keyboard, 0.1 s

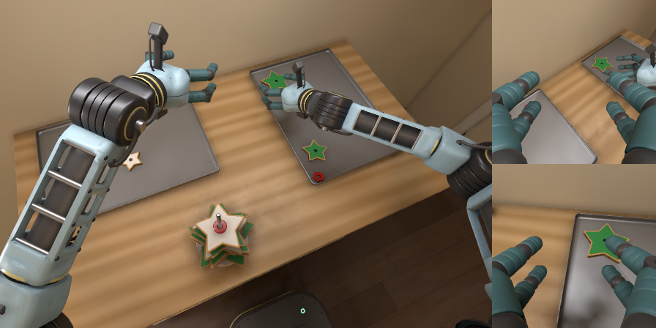R 106 581 531, -44 51 74, 86 0 51, 64, tips 19 -40 131, 19 40 131, -19 40 131, -19 -40 132. L -93 385 388, 28 50 82, 95 0 -32, 71, tips 19 44 131, 19 -43 131, -19 -46 131, -19 46 131. Base. Camera 668, 3 89 45, 100 -4 0

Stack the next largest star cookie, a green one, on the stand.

R> d4 f4 w19 e4
